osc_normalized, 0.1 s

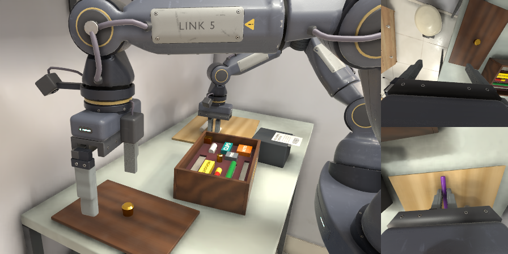R 517 -242 24, 0 0 -100, 100 -8 0, 11. L 562 378 177, 0 0 -100, 0 -100 0, 110. Base. Camera 361 717 416, 23 -91 -35, -96 -26 5

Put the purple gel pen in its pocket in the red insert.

[0.003, -0.001, 0.078, 0.000, 0.000, 0.000, 0.85, 0.000, 0.000, 0.000, 0.000, 0.000, 0.000, -1.00, 0.000, 0.000, 0.000]
